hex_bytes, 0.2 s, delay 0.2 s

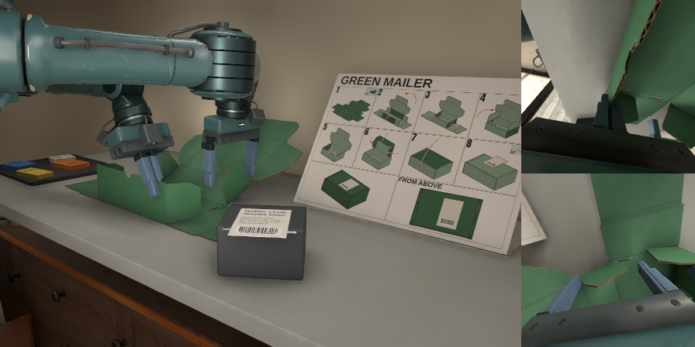R -60 229 961, -6 100 7, -68 1 -73, 101. L -191 237 871, 32 90 -31, 67 1 74, 3. Base. Camera 1159, 0 23 97, 100 0 0

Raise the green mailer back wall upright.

80D8E17B97E67617E9267800800800800800800FFD800800800
